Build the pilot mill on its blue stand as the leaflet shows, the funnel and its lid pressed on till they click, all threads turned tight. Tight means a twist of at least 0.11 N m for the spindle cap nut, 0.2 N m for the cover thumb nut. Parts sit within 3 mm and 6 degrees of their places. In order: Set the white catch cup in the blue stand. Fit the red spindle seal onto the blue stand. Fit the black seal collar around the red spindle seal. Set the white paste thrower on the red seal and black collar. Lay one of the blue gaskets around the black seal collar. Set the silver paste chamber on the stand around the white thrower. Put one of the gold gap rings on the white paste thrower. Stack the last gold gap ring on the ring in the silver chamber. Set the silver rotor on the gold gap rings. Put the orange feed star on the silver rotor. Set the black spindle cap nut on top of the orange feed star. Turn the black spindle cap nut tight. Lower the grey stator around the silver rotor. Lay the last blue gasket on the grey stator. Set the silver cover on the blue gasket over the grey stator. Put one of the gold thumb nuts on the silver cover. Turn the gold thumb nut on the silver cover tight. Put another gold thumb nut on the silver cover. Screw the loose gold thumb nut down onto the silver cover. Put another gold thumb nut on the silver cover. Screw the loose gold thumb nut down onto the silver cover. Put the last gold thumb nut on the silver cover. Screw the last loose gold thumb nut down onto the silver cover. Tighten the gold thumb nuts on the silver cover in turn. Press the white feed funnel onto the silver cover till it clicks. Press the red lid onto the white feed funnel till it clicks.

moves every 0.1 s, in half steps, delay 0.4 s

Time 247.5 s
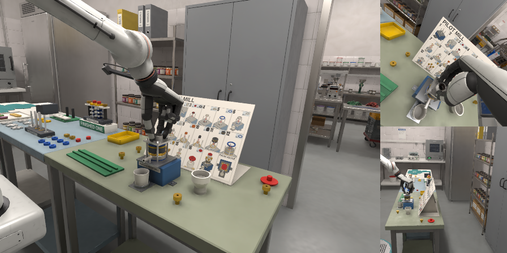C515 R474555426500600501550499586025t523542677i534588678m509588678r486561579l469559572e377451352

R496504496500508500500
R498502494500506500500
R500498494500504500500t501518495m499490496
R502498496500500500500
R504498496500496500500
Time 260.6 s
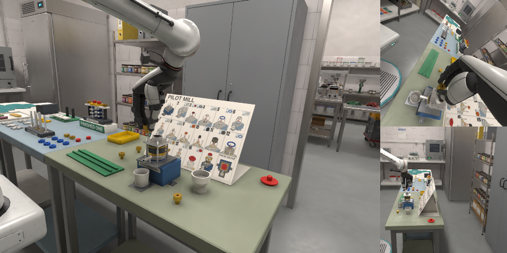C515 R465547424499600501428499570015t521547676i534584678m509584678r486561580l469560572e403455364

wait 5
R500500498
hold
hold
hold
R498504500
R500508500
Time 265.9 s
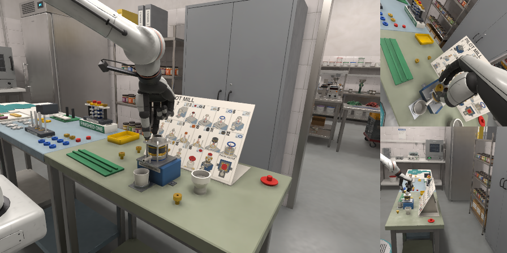C515 R467553426500600500507500600033t520538677i534592678m509593678r486557593l470556584e382451354

R507486536t500519497
R516478524t495517497
R528478492t494507498
R537486463t498497501
R525498448t499493501
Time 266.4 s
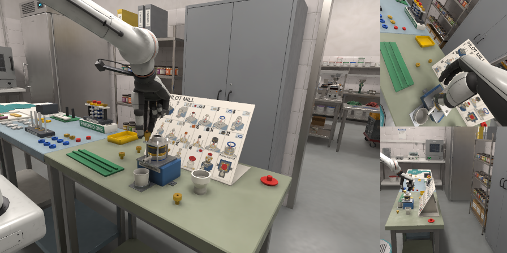C515 R462553433500600500508500600040t528531678i534592678m509593678r486557593l470556584e381451354

R509510452t499491502
R494524470t499490502
R484532488498500500500t498487503
R476534504t498483504
R470532514t500479505
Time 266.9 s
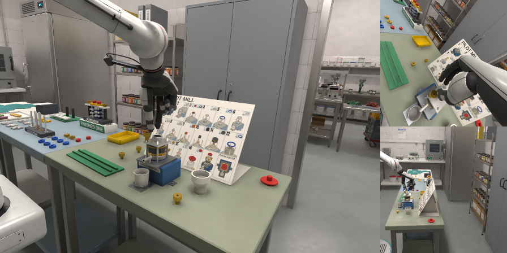C515 R469549430500600501508499600024t522548675i534592678m509594678r486557593l470556584e383451355

R470532518t503478505
R474534520t508480505
R484534524t511484504
R492532526t513488503
R496522526t515494502
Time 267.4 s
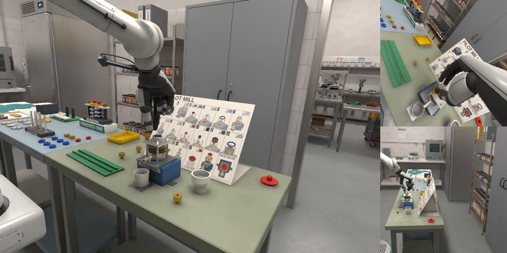C515 R466549428501600500508500600025t515547674i534592678m509594678r486557593l470556584e380451354

R500510522t516500502
R514504494t514507501
R529502466t509511499
R523506452t503510499
R511514452t498506499
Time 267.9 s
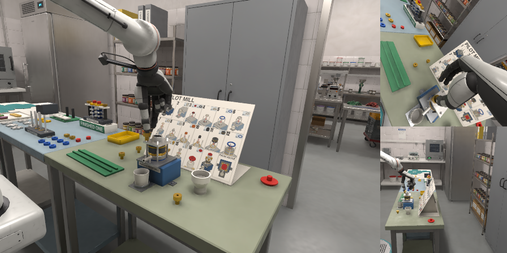C515 R465549434502600497508503600047t517525678i534592678m509594678r486557593l470556584e382451355

R494524468t496501500
R486534488t493495501
R478534504t491490502
R472534516t491487503
R472534522t493485503
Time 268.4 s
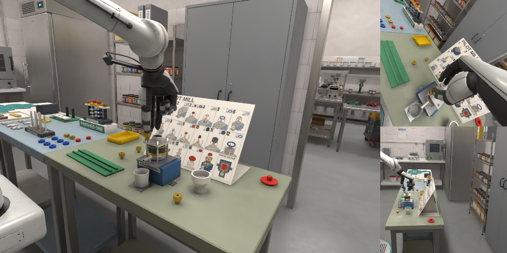C515 R469549428500600500508500600026t533545676i534593678m509594678r486557593l470556584e383451355

R478534522t497487503
R486534524t501489503
R494532528t505493502
R500522530t508498502
R504510524t510504501
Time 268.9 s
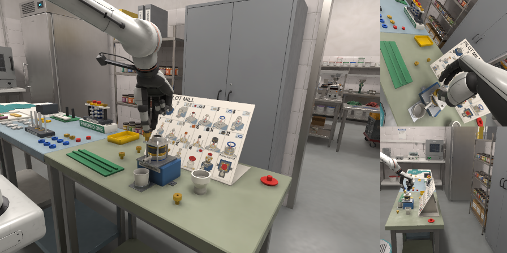C515 R465549429501600499508501600029t518543675i534593678m509594678r486557593l470556584e380451354

R518504496t510511500
R533502466t506514499
R525506452t501512498
R509512454t498507498
R500512470t496501499
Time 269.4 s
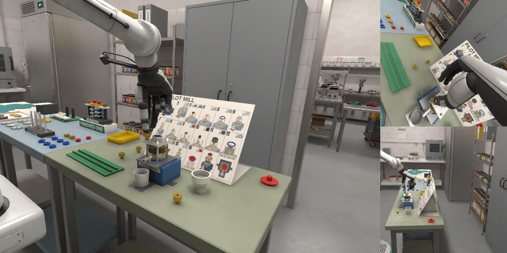C515 R464549435500600496508504600046t519526679i534593678m509594678r486557593l470556584e382451355

Rt495495501
R500508496t494491502
Rt493489503
Rt492487503
hold
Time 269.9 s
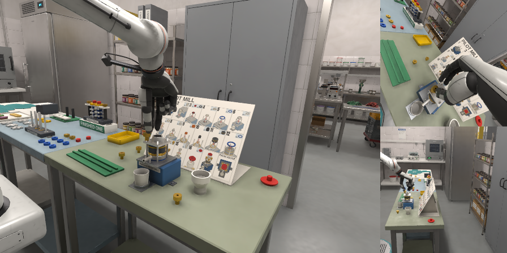C515 R469549427500600501508499600022t527549674i534593678m509594678r486557593l470556584e382451355

Rt500498500
Rt502502500
R496506500
R490518500t501502500
R482520504
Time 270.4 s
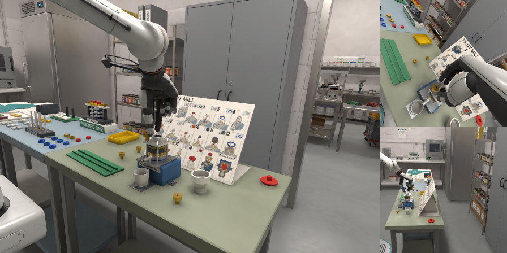C515 R469550426500600500508500600034t519537677i534593678m509594678r486557593l470556584e383451355

R474510514
R474502522t501501499
R478500524t503505499
R486500526t505511498
R494498530t506516498
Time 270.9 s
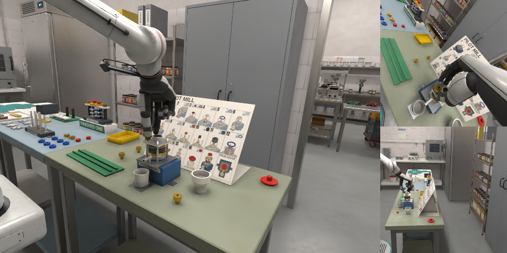C515 R467553426500600500508500600033t520539677i534593678m509594678r486557593l470556584e382451355

R501490536t504520497
R509478536t498522496
R522474512t494516497
R532480476t496501500
R533492454t498493502
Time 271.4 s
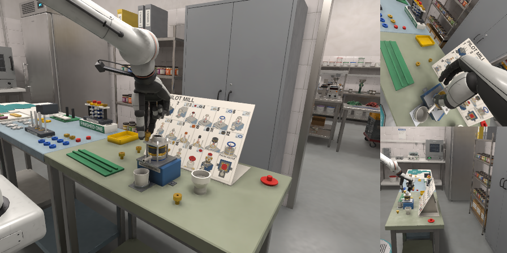C515 R463553431500600500508500600045t525527678i534593678m509594678r486557593l470556584e381451354

R517504450t499492502
R501516462t499493502
R490528480t499491502
R482534498t498487503
R472534510t499483504
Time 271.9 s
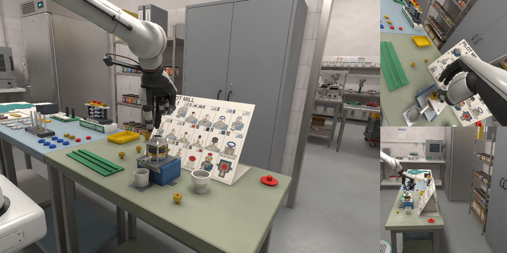C515 R469549431500600500508500600025t522546675i534593678m509594678r486557593l470556584e383451355

R468534518t501481504
R472534520t505482504
R482534522t506485503
R492534524t507487503
R498526526t508489503
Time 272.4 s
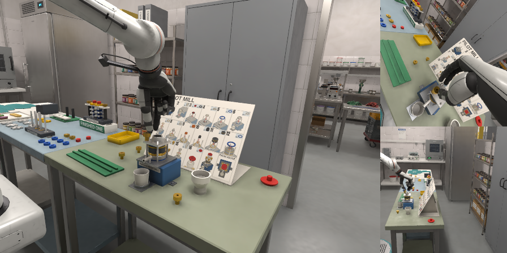C515 R467549427501600500508500600024t516548674i534593678m509594678r486557593l470556584e381451354

R502514528t508493503
R510506510t508499502
R524502480t507506500
R529504456t504509499
R517510450t498507499
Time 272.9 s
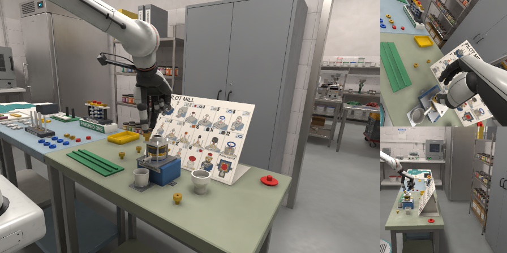C515 R464549434501600497508503600040t518531677i534593678m509594678r486557593l470556584e381451355

R501518460t496504499
R490530480t494498500
R482526500t496501500
R476510514t497501500
R474500522t498502499
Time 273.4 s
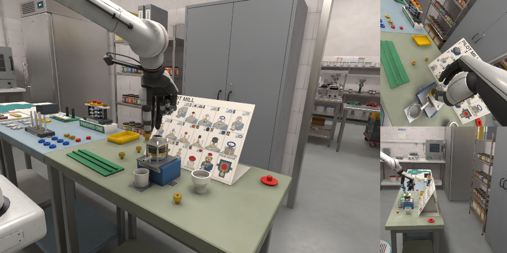C515 R469549429500600500508500600031t529541677i534593678m509594678r486557593l470556584e383451355

R478500524t501506499
R486500526t503511498
R494498532t504515498
R503490536t503520497
R509478536t498522496
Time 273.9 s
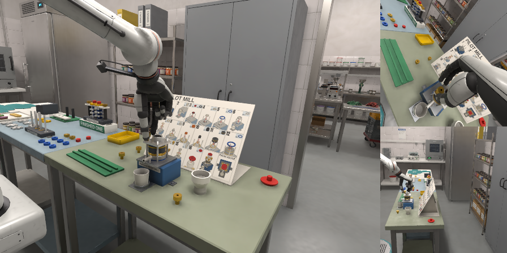C515 R465553428500600500508500600040t518531678i534593678m509594678r486557593l470556584e381451354

R524474514t493518496
R534480477t495505498
R533492454t499494501
R517504448t500491502
R501514462
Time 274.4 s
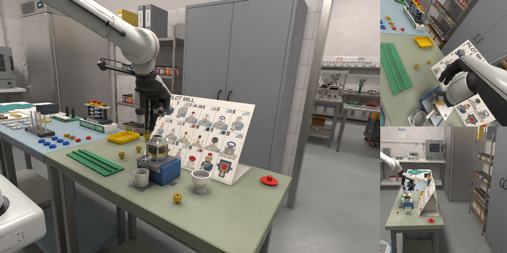C515 R463551435500600500508500600028t525543676i534593678m509594678r486557593l470556584e382451355

R488526480t500492502
R482524502t500497501
R474512516
R474500522
R476498524
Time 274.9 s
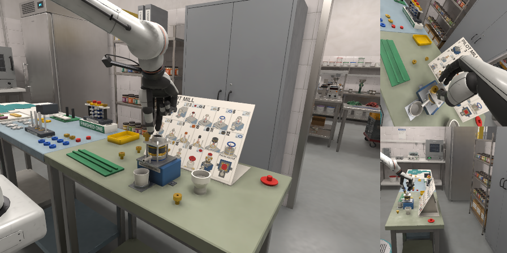C515 R469550426500600501508499600029t521543676i534593678m509594678r486557593l470556584e383451355

R486500526t505510499
R494498532t505515498
R503490534t503519497
R509478534t498521497
R522474512t493515497
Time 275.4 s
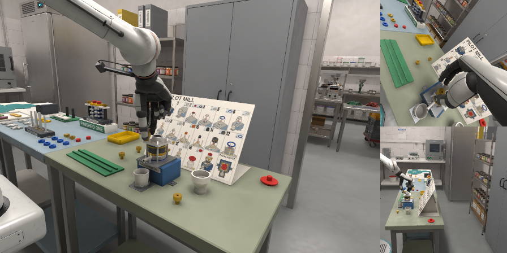C515 R464553429501600500508500600043t518529678i534593678m509594678r486557593l470556584e380451354

R534480477t496502499
R533492454t498494501
R517504450t499492502
R503508462t500494501
R498508480t499493502
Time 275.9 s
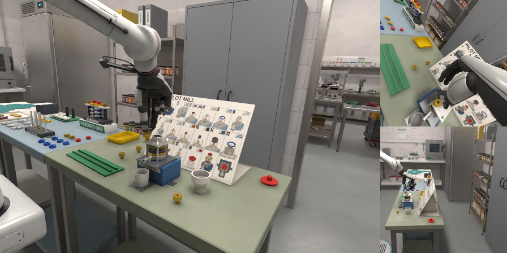C515 R465550436500600500508500600024t523547675i534593678m509594678r486557593l470556584e382451355

hold
Rt500499500
hold
hold
hold
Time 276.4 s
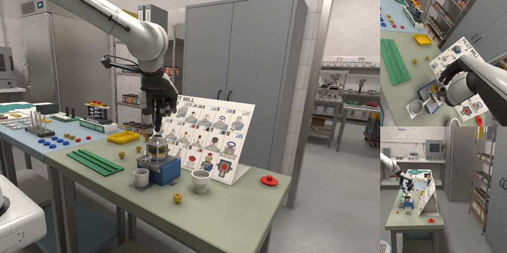C515 R469550426500600501508499600031t521540677i534593678m509594678r486557593l470556584e383451355

R492512500
R486522500
R478516508
R474504518t500501500
R474500524
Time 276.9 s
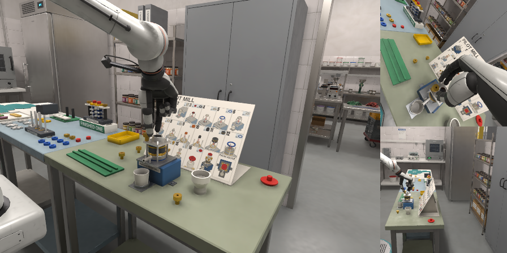C515 R469550426500600500508500600032t521539677i534593678m509594678r486557593l470556584e383451355

R480500524t504507499
R490498528t505513499
R499496534t504517498
R507484534t500520497
R516474526t495519496
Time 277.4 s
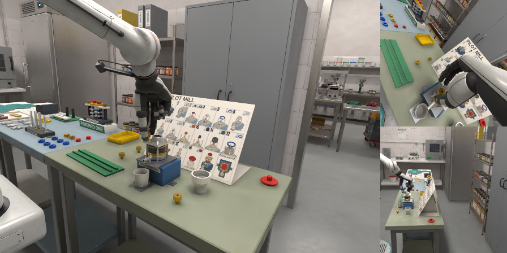C515 R464553429500600500508500600043t518529678i534593678m509594678r486557593l470556584e380451354

R528476494t493509498
R535486465t497497500
R527498450t499492502
R509510454
R494520472t500494501
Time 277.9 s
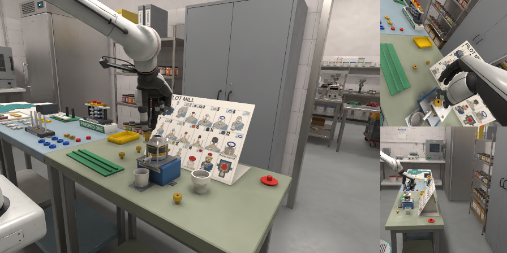C515 R465550436500600500508500600024t523548675i534593678m509594678r486557593l470556584e382451355

R484528490
R478516508
R472504518
R476498524
R480498526t503507500
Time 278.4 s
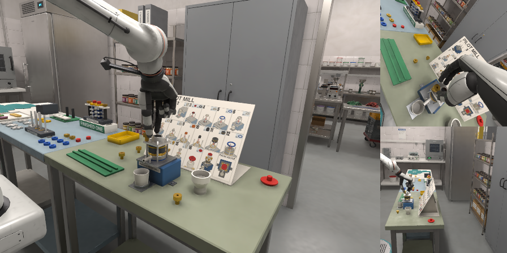C515 R468552426500600501508499600031t521540677i534593678m509594678r486557593l470556584e383451355

R490498528t504512499
R500496532t504516498
R507484534t501520497
R514474528t495520496
R528476496t493512497
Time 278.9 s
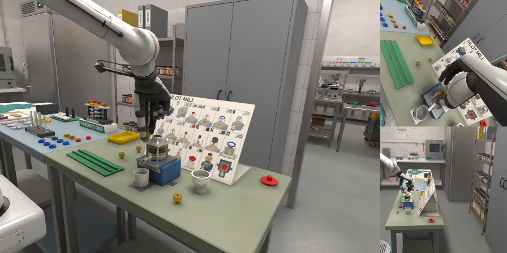C515 R463553430500600500508500600044t521527678i534593678m509594678r486557593l470556584e380451354

R537486465t496500500
R527498448t499493502
R507508454t500492502
R494520472t500492502
R486528492t500494501
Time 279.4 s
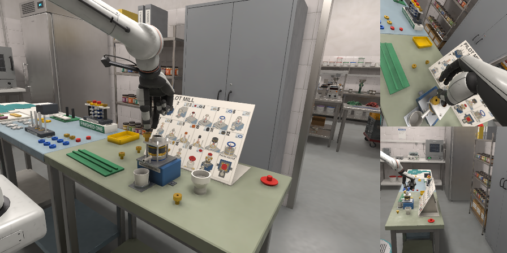C515 R467549434500600500508500600023t522549675i534593678m509594678r486557594l470556584e383451355

R478516510t500498500
R472504518
R476498522
R480498524t504507499
R490498528t505512498
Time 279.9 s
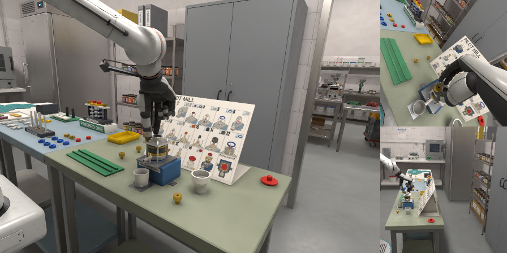C515 R467553426500600500508500600033t521538677i534593678m509594678r486557594l470556584e382451355

R499494534t504516498
R507484534t500519497
R514474526t494518497
R528474494t493510497
R537484465t497499500
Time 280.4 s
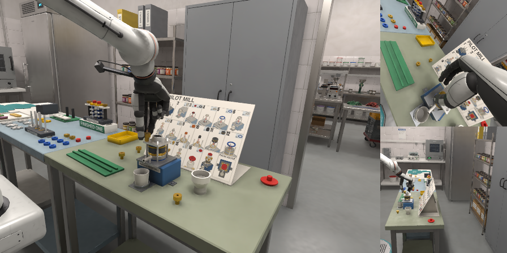C515 R462554431500600500508500600043t526528678i534593678m509594678r486557594l470556584e380451354

R527498450t499493502
R509510452t500492502
R492520472
R484526492
R478516510
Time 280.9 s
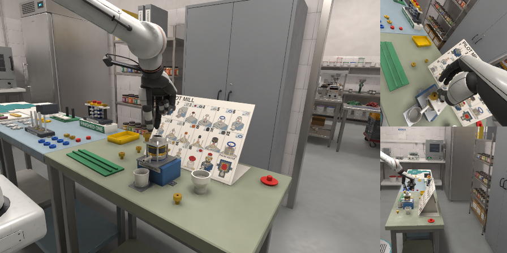C515 R469549431500600500508500600025t521547675i534593678m509594678r486557594l470556584e383451355

R474504520
R476498524
R480498524t504507499
R490498528t505512498
R499494534t503516498
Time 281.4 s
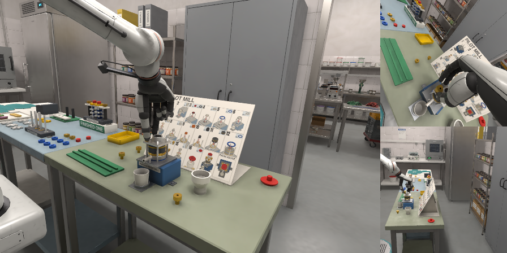C515 R466554427500600500508500600036t519536677i534593678m509594678r486557594l470556584e382451354

R507484536t499519497
R514474528t495519497
R528476494t493512497
R537484465t497500500
R527498450t499493501
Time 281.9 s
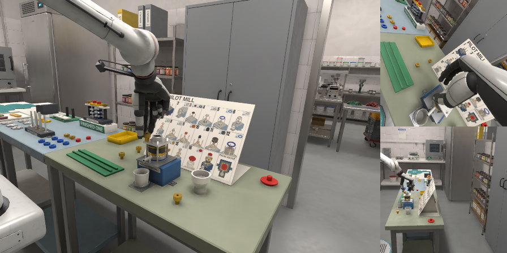C515 R462553433500600500508500600038t528533678i534593678m509594678r486557594l470556584e381451354

R509508452t500492502
R500506472
R498504490t500496501
hold
hold
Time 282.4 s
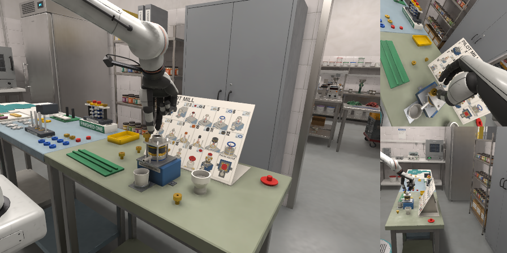C515 R469549428500600501508499600026t522546675i534593678m509594678r486557594l470556584e383451355

hold
R498494502
R496490504
hold
hold
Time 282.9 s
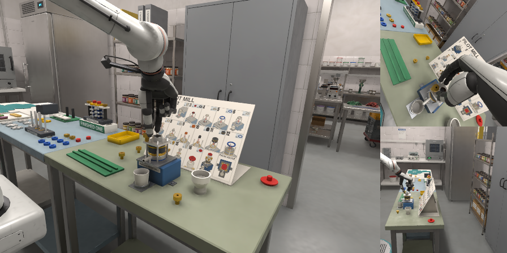C515 R469550426500600500508500600032t521540677i534593678m509594678r486557594l470556584e382451355

R500498500
hold
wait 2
R490498492
R482498486
R482498486
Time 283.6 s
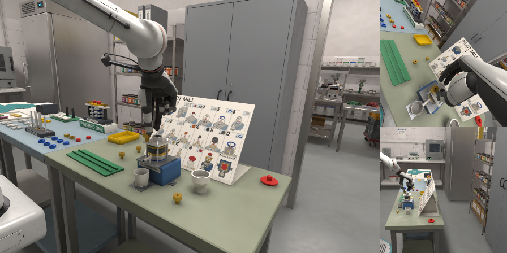C515 R469549427500600500508500600032t521540677i534593678m509594678r486557594l470556584e382451355

R486504490
R492510496
R498514498
R500512500
hold
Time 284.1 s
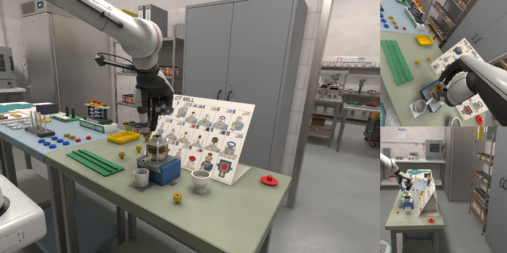C515 R466549424500600501508499600032t521540677i534593678m509594678r486557594l470556584e379451353

hold
hold
R498500498500496500500t500505500i500496501m500495500
R500500498500490500500
R500500500500478500500t500502500i499500500m500499500
R500500500500466500500t500506499i499498499m500497499r500500499l500500499
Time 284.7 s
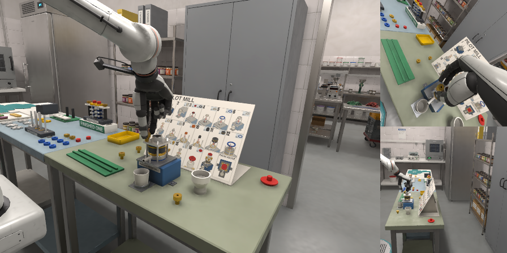C515 R465552424500600500508500600032t521540677i534593678m509594678r486557594l470556584e379451353

R502498500500448500500t500501500i500499500m500499500r500500501l500500501
R502498498500434502500t500502500i500497500m500497500r500500501
R502500500500438502500t500504500i500495500m500495500
R500502500500452502500i500495500
R498502500498468502500t499500500i500495500m500495500l500500499
